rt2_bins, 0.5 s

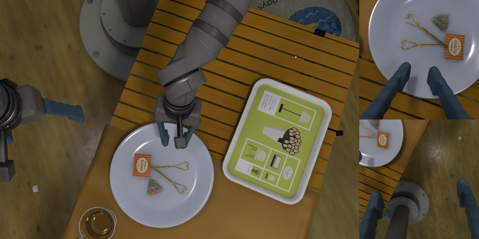R 557 -161 311, 0 0 -100, 17 -99 0, 124. L 591 83 79, 38 -11 -92, -25 -97 1, 30. Camera 686 86 959, -16 2 -99, 12 99 0

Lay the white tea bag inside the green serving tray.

0 128 128 128 128 128 128 0 133 121 124 128 125 125 194
